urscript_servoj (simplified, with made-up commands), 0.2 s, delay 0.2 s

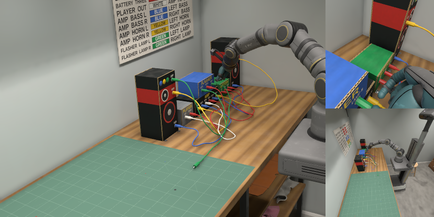R joints 41 56 19 60 139 -32 -88, 622 -344 122, 50 19 -84, 6 -98 -19, 7, tips 14 25 90, 15 53 92, 5 37 54. Torso joints 546. Base. Camera -137 1224 664, 53 -77 -35, -84 -54 -7
servoj([0.7234, 0.9697, 0.3230, 1.0555, 2.4292, -0.5656, -1.5311])
rq_move(233)
set_thumb([0.014, 0.025, 0.090])
set_index([0.015, 0.053, 0.092])
set_middle([0.005, 0.037, 0.054])
set_torso([0.546])
set_base([0.000, 0.000, 0.0000])

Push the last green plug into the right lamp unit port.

servoj([0.8741, 0.7385, 0.2593, 1.5309, 2.3758, 0.0390, -1.4476])
rq_move(232)
set_thumb([0.014, 0.025, 0.091])
set_middle([0.005, 0.037, 0.062])
set_base([0.000, 0.000, -0.0002])
